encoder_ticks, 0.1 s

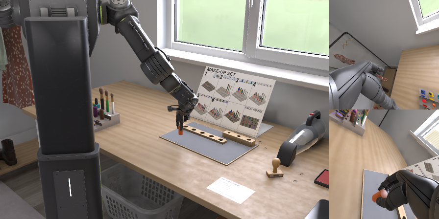R joints -57 21 33 94 89 -31 -67, 132 -483 846, -1 -1 -100, 100 2 -1, 14, tips 12 24 104, 21 50 106, 5 52 105, -8 34 49, -18 34 44. L joints 130 25 -112 102 88 -68 77, 546 31 1351, 0 0 -100, -100 0 0, 81, tips 13 10 103, 18 -89 104, 3 -90 105, -11 -90 102, -24 -88 86. Torso joints 918. Base. Camera -1330 -223 1511, 92 -12 -36, -13 -99 0
1404,2289,2419,3122,3061,1694,1287,14,12,24,104,21,50,106,5,52,105,-8,34,49,-18,34,44,3532,2334,769,3209,3053,1270,2923,81,13,10,103,18,-89,104,3,-90,105,-11,-90,102,-24,-88,86,918,0,0,2048

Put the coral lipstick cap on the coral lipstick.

1381,2297,2383,3277,2903,1670,1430,1,14,35,101,19,44,104,5,47,103,-8,35,47,-18,34,43,3531,2334,769,3208,3053,1270,2923,81,13,10,103,18,-89,104,3,-90,105,-11,-90,102,-24,-88,86,918,0,0,2048
